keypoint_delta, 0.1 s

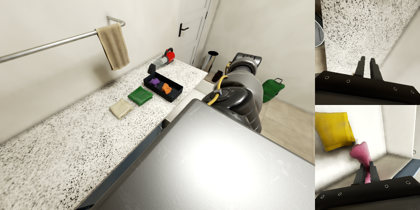R 501 746 541, 38 82 43, 55 -57 61, 13. L -500 390 -21, -23 87 44, -73 -46 51, 16. Base. Head -48 52. Camera 908, 0 79 61, 100 0 0

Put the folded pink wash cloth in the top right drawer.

R495516492505496505499502498 L500500500 B500500500 E501500
